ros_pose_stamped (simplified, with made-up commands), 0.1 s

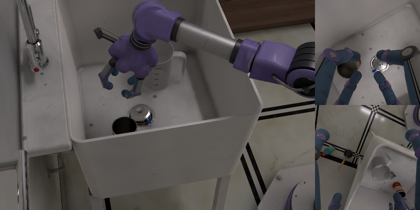R 709 -203 393, 0 0 -100, -20 98 0, 195, tips 0 -110 179, 109 0 179, 0 109 179, -109 0 179. L 757 207 212, 32 7 -94, 73 -65 20, 53, tips 0 40 179, 34 0 179, 0 -33 179, -34 0 179. Camera 329 986 1233, 23 -57 -79, -92 -38 1
right_pose: {position: {x: 0.7087, y: -0.2034, z: 0.3932}, orientation: {x: -0.101, y: 0.995, z: 0.000, w: 0.000}}
right_gripper: {position: 0.1954}
right_thumb: {thumb_x: 0.0000, thumb_y: -0.1096, thumb_z: 0.1789}
right_index: {index_x: 0.1094, index_y: 0.0000, index_z: 0.1790}
right_middle: {middle_x: 0.0000, middle_y: 0.1094, middle_z: 0.1790}
right_ring: {ring_x: -0.1094, ring_y: 0.0000, ring_z: 0.1790}
left_pose: {position: {x: 0.7572, y: 0.2072, z: 0.2121}, orientation: {x: 0.892, y: 0.419, z: 0.164, w: 0.038}}
left_gripper: {position: 0.0527}
left_thumb: {thumb_x: 0.0000, thumb_y: 0.0396, thumb_z: 0.1791}
left_index: {index_x: 0.0341, index_y: 0.0000, index_z: 0.1793}
left_middle: {middle_x: 0.0000, middle_y: -0.0326, middle_z: 0.1793}
left_ring: {ring_x: -0.0341, ring_y: 0.0001, ring_z: 0.1792}

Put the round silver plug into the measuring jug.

right_pose: {position: {x: 0.7086, y: -0.2035, z: 0.3932}, orientation: {x: -0.101, y: 0.995, z: 0.000, w: 0.000}}
left_pose: {position: {x: 0.7534, y: 0.1868, z: 0.1735}, orientation: {x: 0.869, y: 0.451, z: 0.200, w: 0.044}}
left_gripper: {position: 0.0413}
left_thumb: {thumb_x: 0.0000, thumb_y: 0.0356, thumb_z: 0.1771}
left_index: {index_x: 0.0251, index_y: 0.0000, index_z: 0.1763}
left_middle: {middle_x: 0.0000, middle_y: -0.0246, middle_z: 0.1763}
left_ring: {ring_x: -0.0251, ring_y: 0.0001, ring_z: 0.1762}
